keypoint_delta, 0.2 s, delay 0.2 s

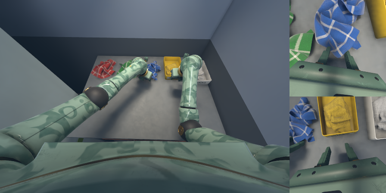R 209 499 430, -1 91 41, 100 -2 5, 46. L 16 569 488, 22 91 35, 85 0 -52, 46. Base. Head 0 60. Camera 1384, 0 87 50, 100 0 0

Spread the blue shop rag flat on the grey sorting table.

L502502503491499505509499493 B500500500
